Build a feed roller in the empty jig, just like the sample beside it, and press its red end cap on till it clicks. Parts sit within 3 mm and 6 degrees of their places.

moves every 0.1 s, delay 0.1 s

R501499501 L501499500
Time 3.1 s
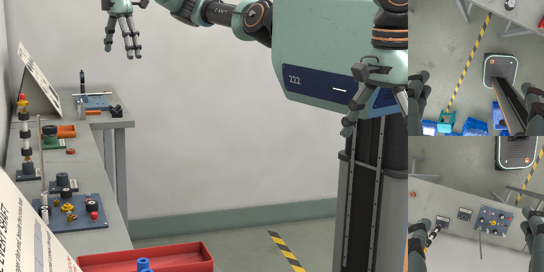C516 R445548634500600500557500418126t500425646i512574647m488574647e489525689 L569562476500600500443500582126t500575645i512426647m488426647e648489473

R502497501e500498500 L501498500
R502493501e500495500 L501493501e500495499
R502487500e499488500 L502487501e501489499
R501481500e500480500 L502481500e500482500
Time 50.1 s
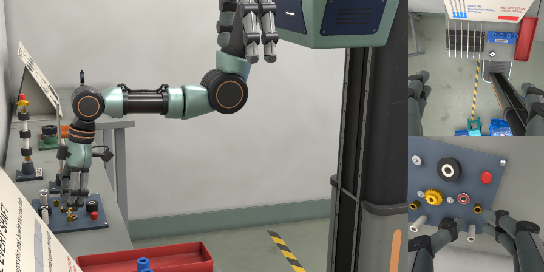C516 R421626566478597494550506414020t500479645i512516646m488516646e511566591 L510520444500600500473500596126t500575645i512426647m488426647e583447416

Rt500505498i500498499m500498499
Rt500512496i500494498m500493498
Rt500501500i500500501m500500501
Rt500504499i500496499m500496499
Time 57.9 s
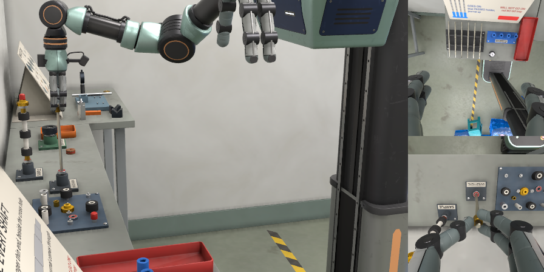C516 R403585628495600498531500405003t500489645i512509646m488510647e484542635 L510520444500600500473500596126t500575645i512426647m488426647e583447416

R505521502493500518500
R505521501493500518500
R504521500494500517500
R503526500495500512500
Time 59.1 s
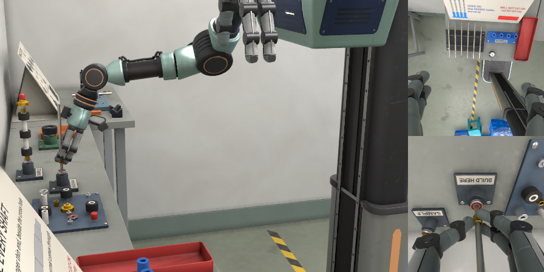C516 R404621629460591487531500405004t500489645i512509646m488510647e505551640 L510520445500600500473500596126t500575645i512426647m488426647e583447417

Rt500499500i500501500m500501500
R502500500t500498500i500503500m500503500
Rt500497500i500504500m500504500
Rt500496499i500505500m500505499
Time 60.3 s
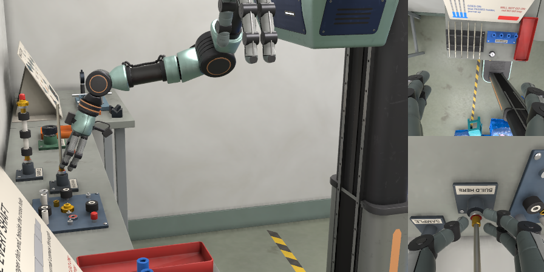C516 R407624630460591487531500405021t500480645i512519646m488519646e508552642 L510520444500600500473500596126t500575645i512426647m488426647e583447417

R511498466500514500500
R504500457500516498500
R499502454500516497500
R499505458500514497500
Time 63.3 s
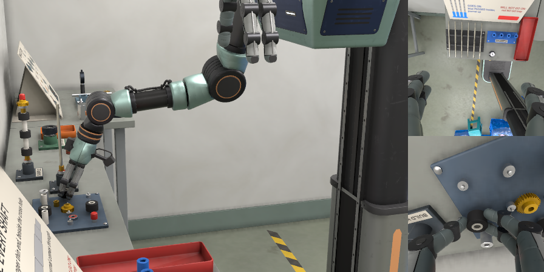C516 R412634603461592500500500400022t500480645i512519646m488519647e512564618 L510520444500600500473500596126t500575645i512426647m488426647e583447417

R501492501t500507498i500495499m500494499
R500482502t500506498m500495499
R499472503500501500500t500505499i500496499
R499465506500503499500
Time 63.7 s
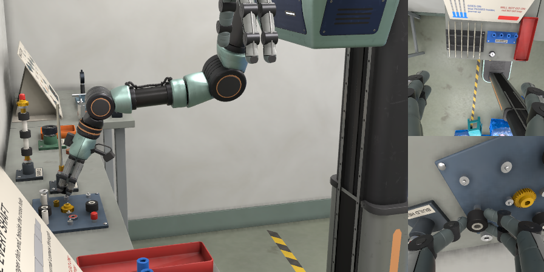C516 R412629604461592500500500400022t500480645i512519647m488520647e512564619 L510520444500600500473500596126t500575645i512426647m488426647e583447417

R498458508500504499500m500496499
R497451510500504499500t500505499i500497499
R496448511500505499500
R495449513500505499500t500504498
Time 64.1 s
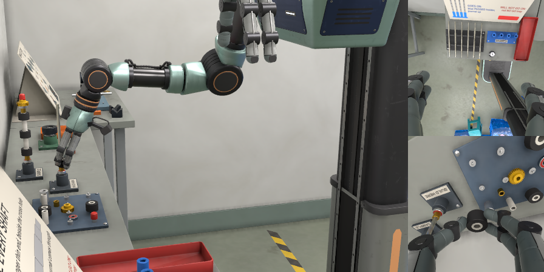C516 R411612607462592502495500400022t500480646i512519647m488520647e510561625 L510520444500600500473500596126t500575645i512426647m488426647e583447417

R495449515499505499500
R495450517499505499500
R494451518500505499500
R493452520500505499500t500504499m500497499
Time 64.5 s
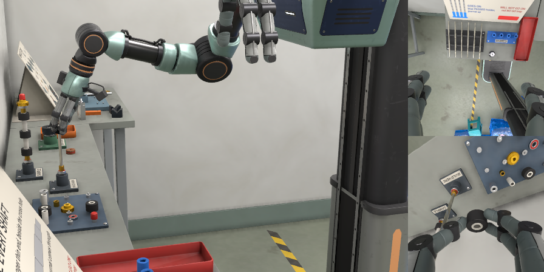C516 R409591613463593504487500401023t500480645i512519647m488520647e505554635 L510520444500600500473500596126t500575645i512426647m488426647e583447417

R492462526500504499500
R490474531500504499500
R491488529500504499500
R493497522
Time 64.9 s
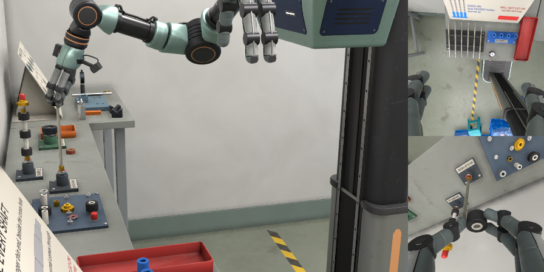C516 R405577624465593507481500402023t500479645i512519647m488520647e498544645 L510520444500600500473500596126t500575645i512426647m488426647e583447417

R497501511
hold
R501499500
hold
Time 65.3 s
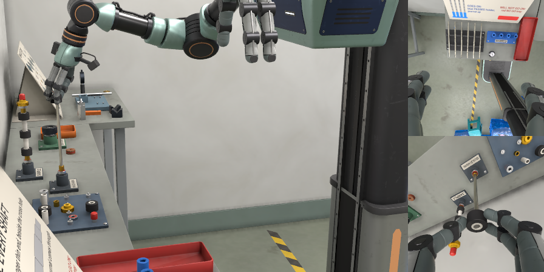C516 R403578628465594507480500402023t500479645i512519647m488520647e497541648 L510520445500600500473500596126t500575645i512426647m488426647e583447417

hold
hold
R502500501
R503501500
R503502500
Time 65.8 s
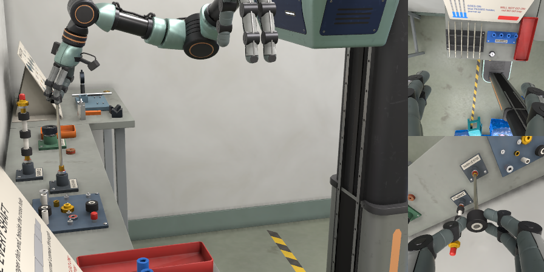C516 R403578628465594507480500402023t500479645i512519647m488520647e497541648 L510520445500600500473500596126t500575645i512426647m488426647e583447417

R502503500
R501504500
R501504500
R501503500
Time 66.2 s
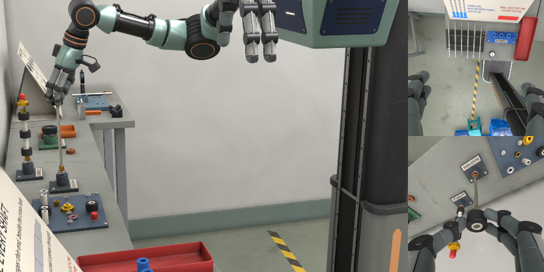C516 R404579628465594507480500402023t500479645i512519647m488520647e498542647 L510520445500600500473500596126t500575645i512426647m488426647e583447417

hold
hold
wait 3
R502498500
hold
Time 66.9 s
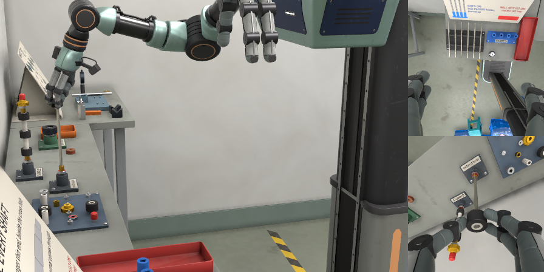C516 R403580628465594507480500402023t500479645i512519647m488520647e498542647 L510520445500600500473500596126t500575645i512426647m488426647e583447417

hold
R501498500
hold
R501500500
R501509500
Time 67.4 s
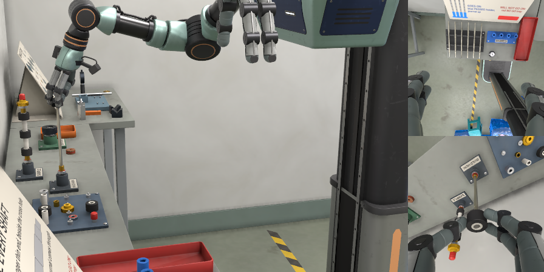C516 R404580628465594507480500402023t500479645i512519647m488520647e498542647 L510520445500600500473500596126t500575645i512426647m488426647e583447417

R501519500500500501500
R501528500501500503500
R501533500501500504500
R502536500501500504500
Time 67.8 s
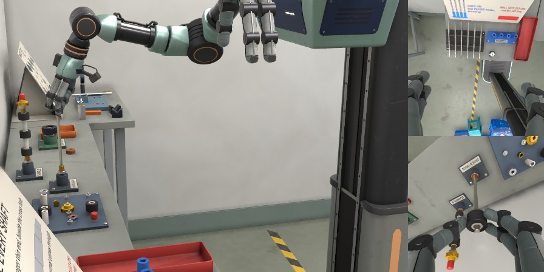C516 R403587628464593507480500402023t500479645i512519647m488520647e500545645 L510520445500600500473500596126t500575645i512426647m488426647e583447417

R502535500501500504500
R502537500
R501538500
R501538500500500501500
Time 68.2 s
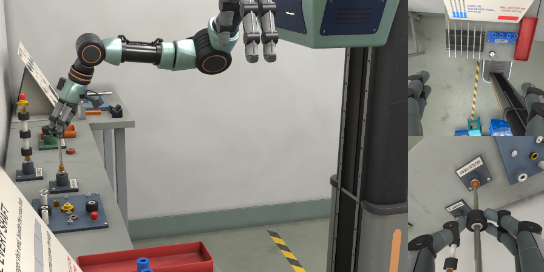C516 R404603628460591509480500402023t500479645i512519647m488520647e505551641 L510520445500600500473500596126t500575645i512426647m488426647e583447417

R501537500
R502530500
R501521500t500503499i500498499
R501512500t500501500i500499500m500499500
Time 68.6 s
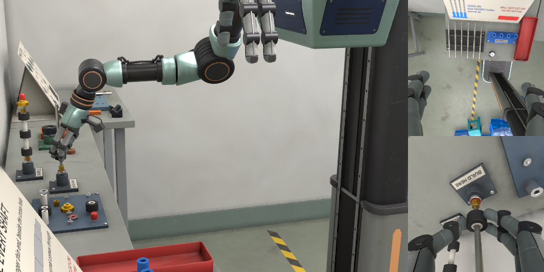C516 R404618628459591509480500402023t500479645i512519647m488520647e506555634 L510520444500600500473500596126t500575645i512426647m488426647e583447417

Rt500499500i500501500m500501500
R501500500t500498500i500502500m500502500
Rt500497500i500504500m500504500
Rt500496500i500505500m500505500
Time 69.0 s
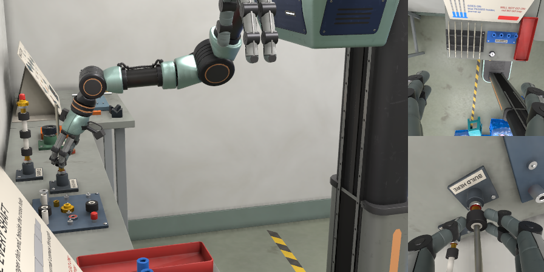C516 R404621628459591509480500402025t500478646i512520647m488521647e506556633 L510520444500600500473500596126t500575645i512426647m488426647e583447417

Ri500505500
R501499501i500503500
R502499501
R510497499
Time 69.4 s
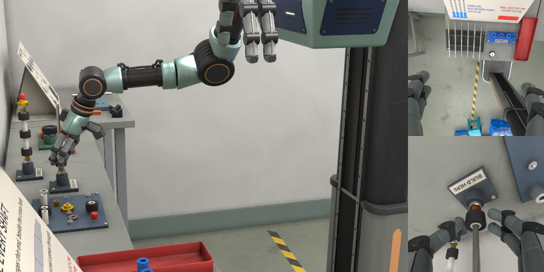C516 R404621628459591509480500402034t500474646i512525647m488525647e506556633 L510520444500600500473500596126t500575645i512426647m488426647e583447417

R518495494t500505500i500496500m500495500
R518495482500498500500i500490500m500494500
R512497470499495499500t500506500i500495500m500494500
R501500458499493499500t500506500i500495500m500494500
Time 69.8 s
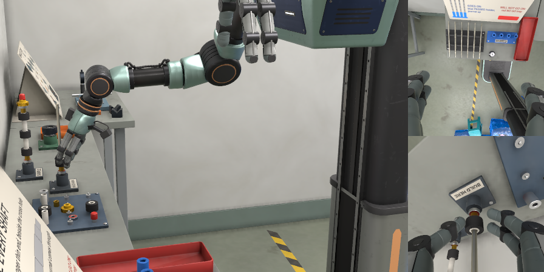C516 R409620625459591508481500402028t500477646i512522647m488522647e511557634 L510520445500600500473500596126t500575645i512426647m488426647e583447417

R491502452499491498500t500503500i500499500m500497500
R486504448498491495500t500506498i500494498m500494498
R486504451498491493500t500502500i500497500m500497500
R487506455499492491500t500505498i500496499m500495498
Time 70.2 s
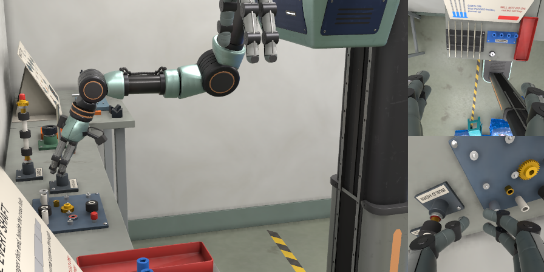C516 R406621606462592502492499400017t500482645i512517646m488517647e507562620 L510520444500600500473500596126t500575645i512426647m488426647e583446417

R489507461499494490500t500509497i500494498m500493498
R493506472499497491500t500499500i500500501m500501500
R496505482500499493500t500497502m500502501
R499504492
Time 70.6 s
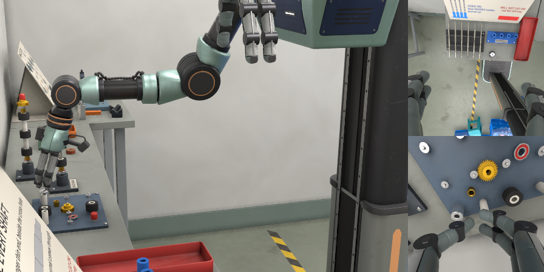C516 R401624589474597498500498400005t500489643i512512645m488511645e495560605 L510520444500600500473500596126t500575645i512426647m488426647e583447417

R500501498
R501499502500500500500t500499500i500501500
hold
R501499501500500499500
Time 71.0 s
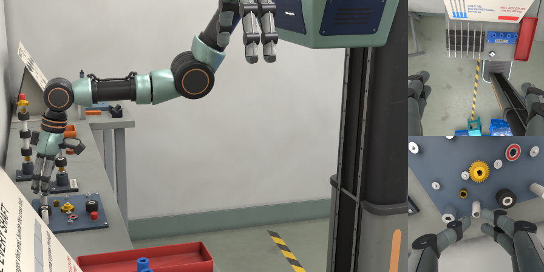C516 R401625587478597498501498400013t500484646i512514647m488514646e492559602 L510520444500600500473500596126t500575645i512426647m488426647e583447416

R500501501500500497500
R499503501500500494500
R500505501501500489500
R500506501502500486500
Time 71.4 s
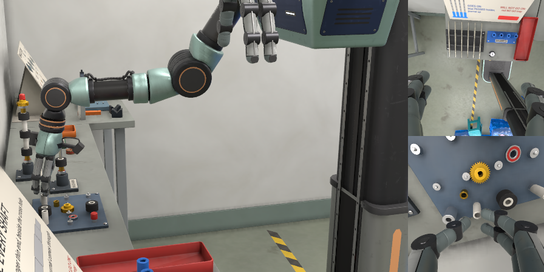C516 R401626587482598498501498400013t500484645i512515647m488514646e489557602 L510520444500600500473500596126t500575645i512426647m488426647e583447416

R500506501502500488500
R500507501501499491500
R501510500500500495500
R502512500t500504500i500495500m500497500
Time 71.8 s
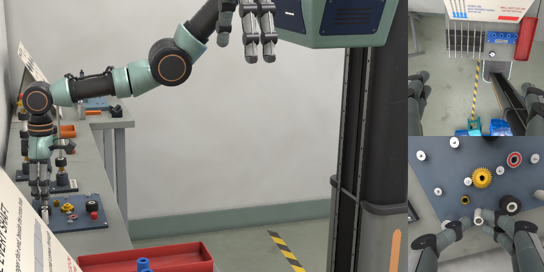C516 R401629588499600500501500400014t500484645i512515647m488514646e478550597 L509520444500600500473500596126t500575645i512426647m488426647e583447416

R502509501500500500500t500505500i500494500m500496500
R502504501m500496500
Rt500505500i500494499m500496500
R501500501t500499500i500494499m500496500
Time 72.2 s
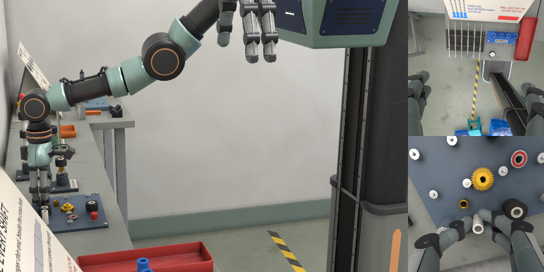C516 R401633588500600500501500400006t500488646i512511647m488511646e475547596 L510520444500600500473500596126t500575645i512426647m488426647e583447416

Rt500501499i500498499m500499499
Rt500505498i500497499m500498499
Rt500508497m500497499
Ri500497499m500497499
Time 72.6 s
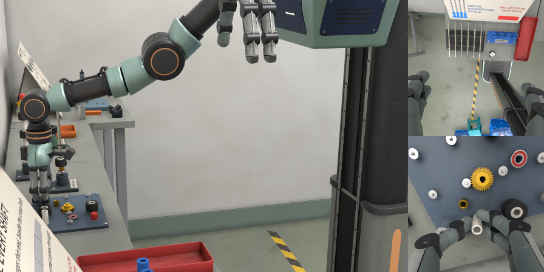C516 R401633588500600500501500400004t500488645i512509647m488510646e475547596 L510520444500600500473500596126t500575645i512426647m488426647e583447416

Ri500495498m500496499
Rm500495498
R501500502
hold
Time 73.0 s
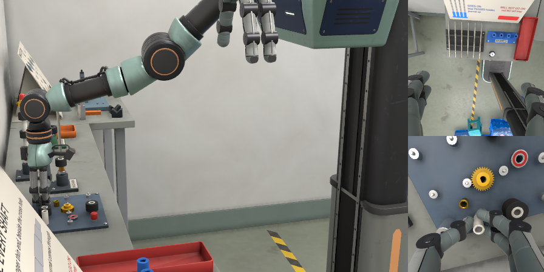C516 R401633588500600500501500400003t500489645i512509647m488510646e475547596 L510520444500600500473500596126t500575645i512426647m488426647e583447416

R501499501
Rt500506498
R501494501t500504499m500497499
R501486502i500496499
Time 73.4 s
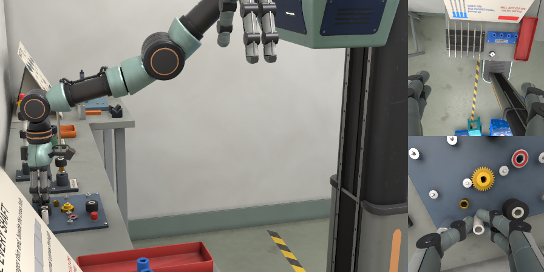C516 R401634588500600500501500400002t500490645i512509647m488510646e475547596 L510520444500600500473500596126t500575645i512426647m488426647e583447416

R501478505500499503500t500503499i500497499m500498499
R502473509500497507500
R504469512500495510500
R504463516501493513500
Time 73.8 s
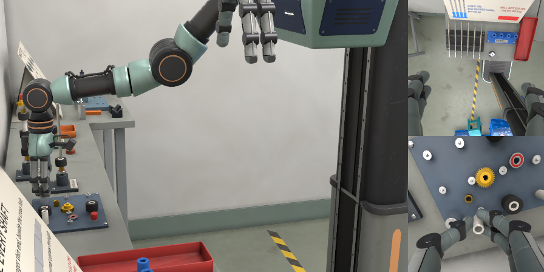C516 R401626589496600500503500400003t500489646i512509647m488510646e481552600 L509520444500600500473500596126t500575645i512426647m488426647e583447416

R503459518501492516500t500504498m500497499
R503457521501492517500
R503457522501492515500
R502455526502491507500
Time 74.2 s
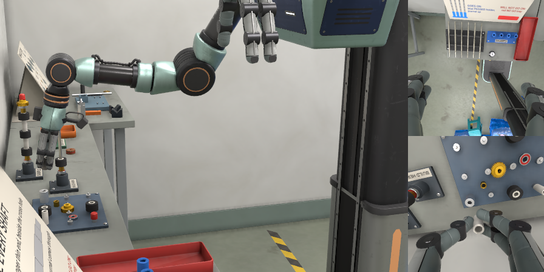C516 R402610596475597500512504401003t500489645i512509647m488510646e494559612 L510520444500600500473500596126t500575645i512426647m488426647e583447416

R500454530503491498500
R499453532503491493500
R499455533503491491500
R500457535504491490500
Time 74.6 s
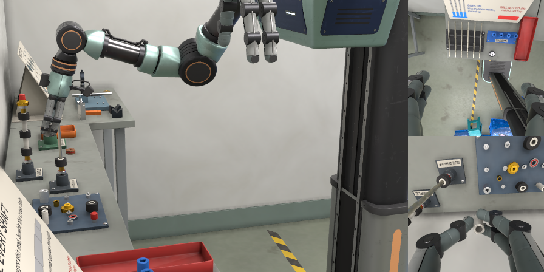C516 R402591608473596500525507403003t500489645i512509647m488510646e493554626 L510520444500600500473500596126t500575645i512426647m488426647e583447417

R501463536503491489500
R501477533501493487500t500503499m500498499
R501490530500495486500
R500498522500496488500
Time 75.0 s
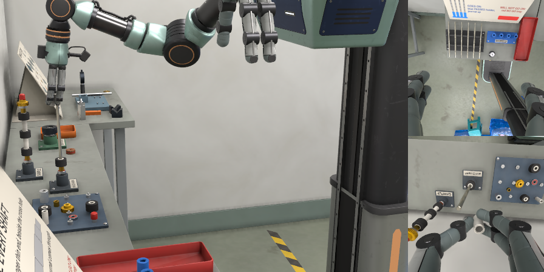C516 R402577622488599501538506407003t500489645i512509647m488510646e484543634 L510520445500600500473500596126t500575645i512426647m488426647e583447416

R500501516500497492500
R501501507
R502500503
hold
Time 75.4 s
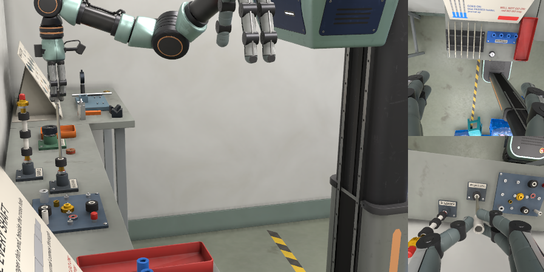C516 R402577629500600500542500409003t500489645i512509647m488510646e479539633 L509520444500600500473500596126t500575645i512426647m488426647e583447416

hold
hold
hold
hold
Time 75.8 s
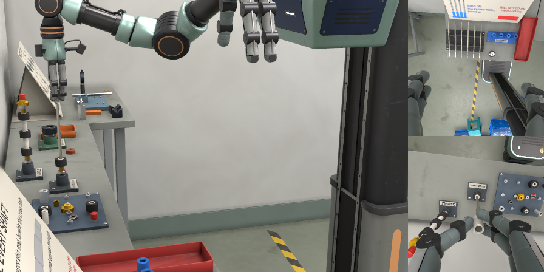C516 R403577629500600500542500409003t500489645i512509647m488510646e479539633 L510520445500600500473500596126t500575645i512426647m488426647e583447416

R501499499
hold
hold
hold
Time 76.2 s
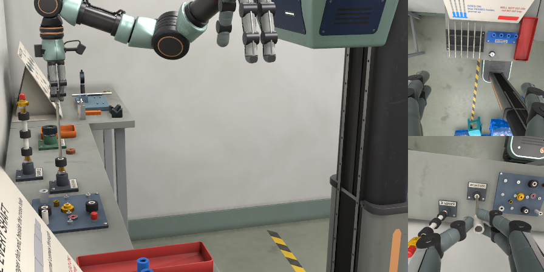C516 R402577629500600500542500409003t500489645i512509647m488510646e479539633 L510520445500600500473500596126t500575645i512426647m488426647e583447416

R501500500
R502501500
R502502500
R502503500
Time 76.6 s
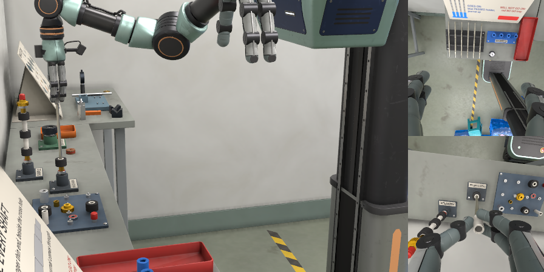C516 R403578628500600500542500409003t500489645i512509647m488510646e479539633 L510520445500600500473500596126t500575645i512426647m488426647e583447416

R501504500
R501504500
R501503501
hold
